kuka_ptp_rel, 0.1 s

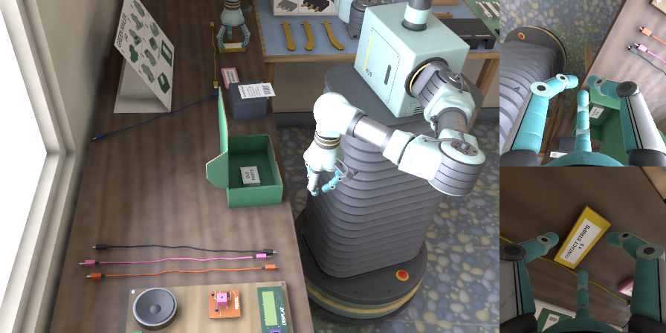R joints 86 88 -96 79 -117 95 57, 347 -657 837, 0 0 -100, 10 100 0, 77, tips 0 -47 146, 40 23 146, -40 23 147. L joints 112 60 -103 121 -113 109 65, 405 290 970, 0 0 -100, 76 64 0, 17, tips 0 17 147, 14 -8 147, -14 -8 146. Torso joints 305. Base. Camera 877 1083 1892, -25 -68 -69, -95 31 3

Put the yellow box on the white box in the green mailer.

R: PTP_REL {A1 -0.53, A2 -0.12, A3 -0.15, A4 -0.06, A5 0.48, A6 -0.89, A7 0.39}
R: GRIP(77.0)
L: GRIP(16.7)
